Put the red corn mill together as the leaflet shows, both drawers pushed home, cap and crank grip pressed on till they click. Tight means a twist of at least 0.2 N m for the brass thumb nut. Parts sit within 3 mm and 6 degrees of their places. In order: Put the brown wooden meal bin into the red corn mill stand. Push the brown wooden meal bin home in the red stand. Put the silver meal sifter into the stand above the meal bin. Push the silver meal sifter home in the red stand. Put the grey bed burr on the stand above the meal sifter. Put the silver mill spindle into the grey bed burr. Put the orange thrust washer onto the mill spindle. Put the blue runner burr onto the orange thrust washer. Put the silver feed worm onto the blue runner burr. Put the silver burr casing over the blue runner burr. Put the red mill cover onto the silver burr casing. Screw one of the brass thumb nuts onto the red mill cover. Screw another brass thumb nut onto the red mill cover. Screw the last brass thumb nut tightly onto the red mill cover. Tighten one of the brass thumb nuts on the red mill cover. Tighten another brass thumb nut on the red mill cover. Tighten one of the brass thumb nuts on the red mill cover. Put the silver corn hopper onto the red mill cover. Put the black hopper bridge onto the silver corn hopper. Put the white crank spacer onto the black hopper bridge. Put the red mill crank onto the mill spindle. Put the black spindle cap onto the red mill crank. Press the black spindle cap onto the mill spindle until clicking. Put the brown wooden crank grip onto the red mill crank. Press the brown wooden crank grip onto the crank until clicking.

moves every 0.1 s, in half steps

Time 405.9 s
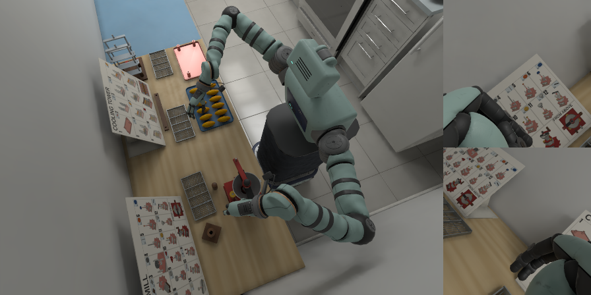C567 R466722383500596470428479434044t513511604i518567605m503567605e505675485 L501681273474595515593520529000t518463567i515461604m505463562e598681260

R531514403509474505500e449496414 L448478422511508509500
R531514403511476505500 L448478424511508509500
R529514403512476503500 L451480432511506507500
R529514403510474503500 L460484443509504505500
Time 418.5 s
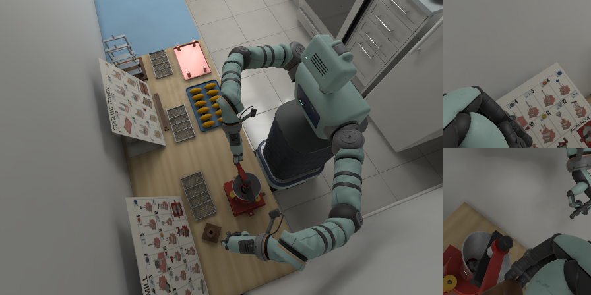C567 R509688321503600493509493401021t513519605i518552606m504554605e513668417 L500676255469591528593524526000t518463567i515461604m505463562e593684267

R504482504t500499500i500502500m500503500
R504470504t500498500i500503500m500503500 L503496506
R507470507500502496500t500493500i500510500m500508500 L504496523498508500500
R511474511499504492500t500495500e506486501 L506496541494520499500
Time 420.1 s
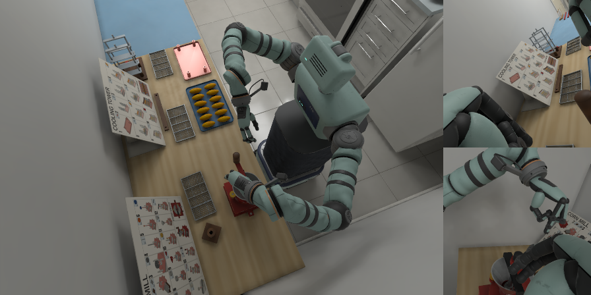C567 R523677338551582474465492407036t513515605i518564606m503564605e509663443 L506678299489597524584522450000t518463567i515461604m505463562e585686270

R472534519487520474500 L507506565494532503500
R466542518487520474500 L509506565494532503500
R464544516487518474500 L509506565494532503500
R464544516487518476500 L509504561494528503500
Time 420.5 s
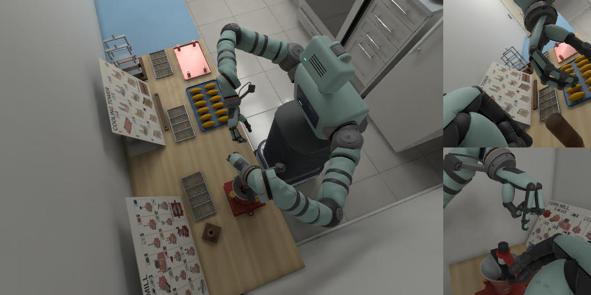C567 R516686341561567458449492414036t513515605i518564606m503564605e505672452 L507680313492598521568521430000t518463567i515461604m505463562e580688272

R464544518487520476500 L509502549494524501500
R466544516487520476500 L506502535496518502500
R468544513487520476500 L504500521
R471544509487520476500 L503498506500502500500
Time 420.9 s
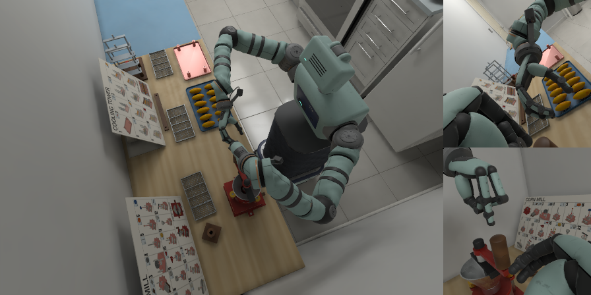C567 R508696343564550442435494424036t513515605i518564606m503564605e503681460 L508681321493598518558519421000t518463567i515461604m505463562e576688275

R480542500485520476500
R491538489482520478500
R507534477480520480500
R518530468480520480500e505446452
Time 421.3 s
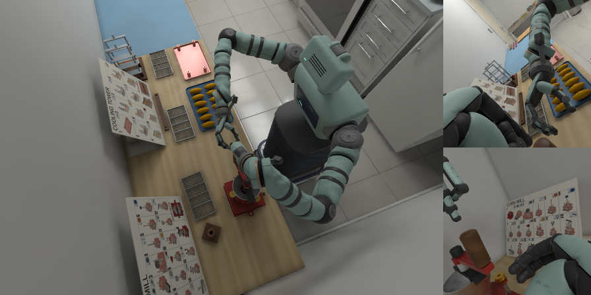C567 R505705340561530427424498435036t513515605i518564606m503564605e503682460 L508681321493598518558519421000t518463567i515461604m505463562e576688275

R524526462480520482500e505452436
R522524462480520484500e502476430
R515520470483518488500
R512514479489512491500
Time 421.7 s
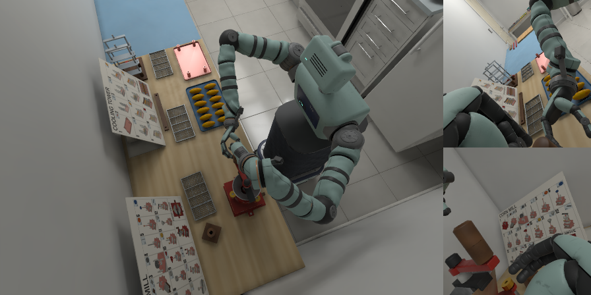C567 R509710332553512416415499447036t513515605i518564606m503564605e504674447 L508681320493598518558519421000t518463567i515461604m505463562e576688275

R509506489494506495500
R504498498
hold
hold
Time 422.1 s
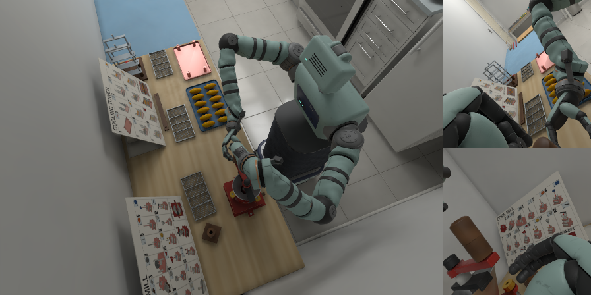C567 R509711330551509414414500449036t513515605i518564606m503564605e503675444 L508681321493598518558519421000t518463567i515461604m505463562e576688275

hold
hold
L502498502
R502496500
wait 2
R502496502
L502498502
Rt500505500i500493500m500495500
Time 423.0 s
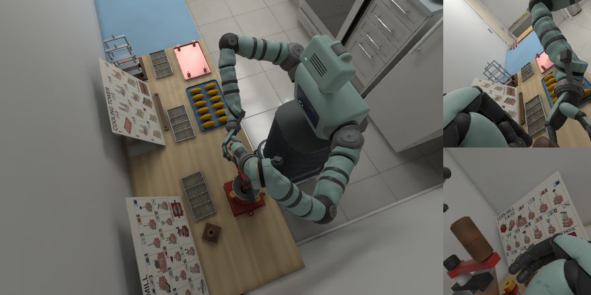C567 R509711330551509414414500449036t513515605i518564606m503564605e503675444 L508681320493598518558519421000t518463567i515461604m505463562e576688275

hold
Rt500505500i500493500m500495500
Rt500505500i500493500m500495500
Rt500504500i500493500m500495500
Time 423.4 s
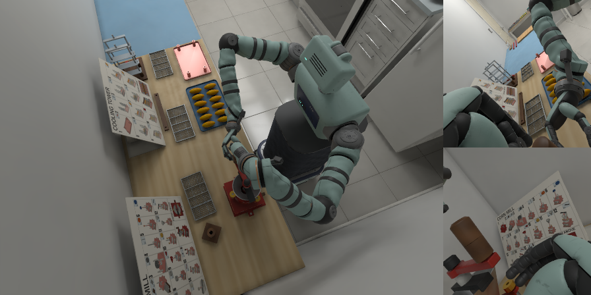C567 R509711330551509414414500449024t513520605i518556606m503558605e503675444 L508681320493598518558519421000t518463567i515461604m505463562e576688275

Rt500505500i500493500m500495500
Rt500505500i500492499m500494500
Rt500505500i500492499m500494500
Rt500505500i500493500m500494500
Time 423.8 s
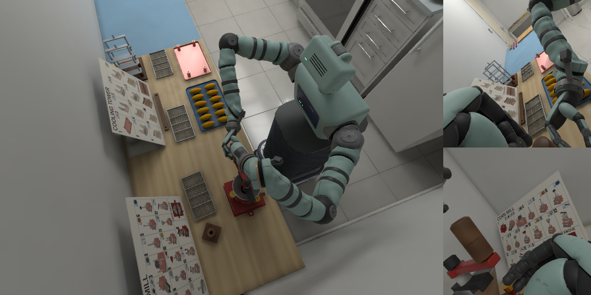C567 R509711330551509414414500449010t513526605i518546605m503551606e503675444 L508681320493598518558519421000t518463567i515461604m505463562e576688275

Rt500505500i500495500m500494500
Rt500505500m500494500
Rt500505500m500494500
R507498495t500505500
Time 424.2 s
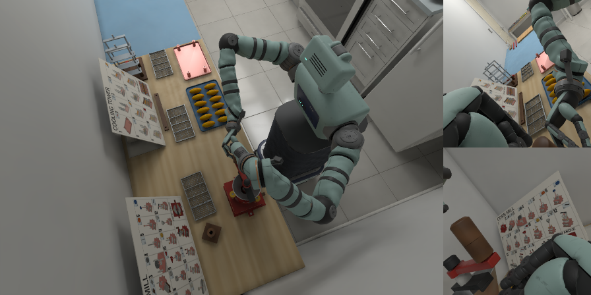C567 R509711330551509414414500449000t513531605i518542605m503544606e503675444 L508681320493598518558519421000t518463567i515461604m505463562e576688275

R516498480t500506500
R522500468t500508497i499495498m500497498
R524500462t501513494i499491496m500496497
R522498468t501507497i499495498m500498499
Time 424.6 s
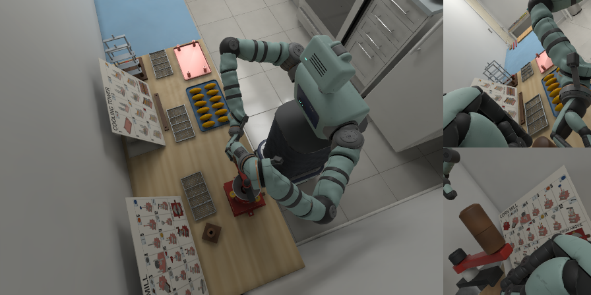C567 R513711324551509414414500449000t512535604i518541605m503541605e504675436 L508681320493598518558519421000t518463567i515461604m505463562e576688275

R516498480t501504499i499497499m500499500
R509494491
R504492496
R504488500t501503499i500497499m500500499 L502498502
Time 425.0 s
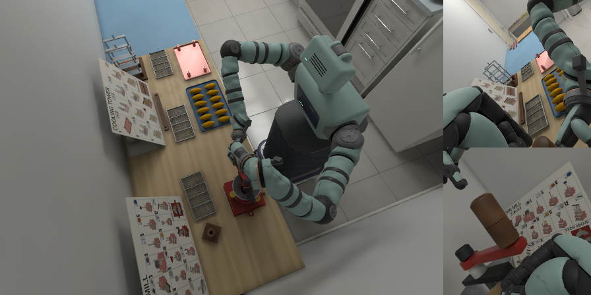C567 R515711320551509414414500449000t512535604i518542605m503541605e505674432 L508681320493598518558519421000t518463567i515461604m505463562e576688275

R504484502i500498499 L502502502
R502484502 L502506504
R502484502i500498499 L502506504
R502484502m500499500 L502506502
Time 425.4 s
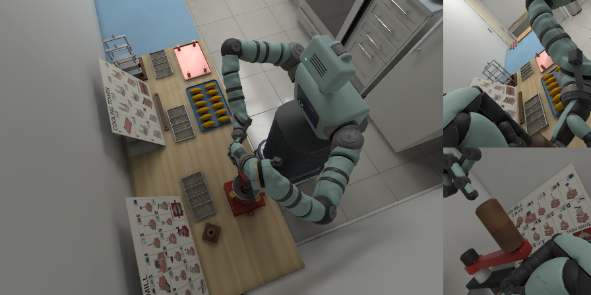C567 R515708320551509414414500449000t512534605i518541605m503541604e506672433 L508683321493598518558519421000t518463567i515461604m505463562e576689274

Rt501504498 L502504502
L502504502
R502494502 L502506504
R502490502 L502506504
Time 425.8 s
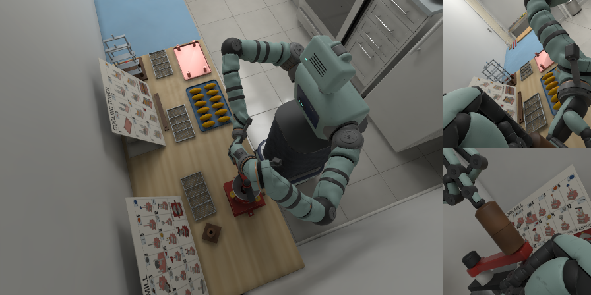C567 R516708320551509414414500449000t512533604i518540605m503540604e506671433 L508684321493598519558519421000t518463567i515461604m505463562e577690274

R502488504 L502508502
R502486504t500504499i500501500 L502512502i499498501
R502486502 L502516502i499498501
R500484502 L500518504i499497501
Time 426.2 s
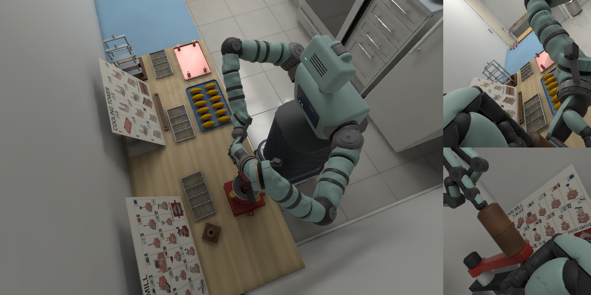C567 R516707320551508414414500449000t511533604i518539604m503540604e506671433 L508685321493598519558520421000t518463567i514460605m505463562e577691274

R500482502i501502500 L500522504i500499500
R500480502 L502524504i499498501
Rt501504498 L502524504
hold
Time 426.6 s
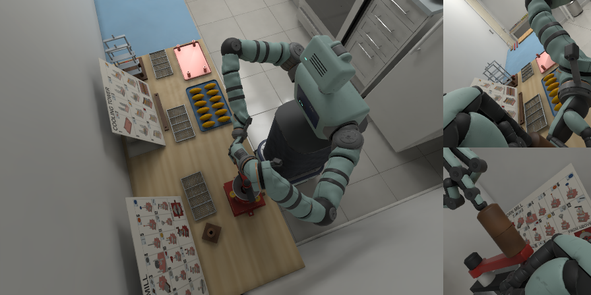C567 R516707320551506414414501449000t511532604i518538604m503540604e506672433 L508685321493598520558520421000t518463567i514460605m505463562e577691273

Li500499500
Li499500500
Rt501504499i501503501 L500526504i500501500
L500528504
Li500498500
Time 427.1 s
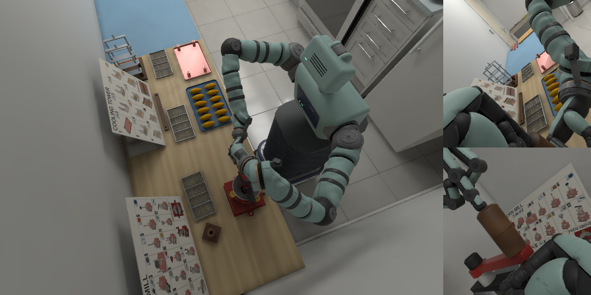C567 R516707320551506414414501449000t511532604i518538604m503540604e506672433 L508685321493598520558520421000t518463567i515461604m505463562e577691273

R498478502
Ri501504501 L500528502
Li500499501
Rt500503499
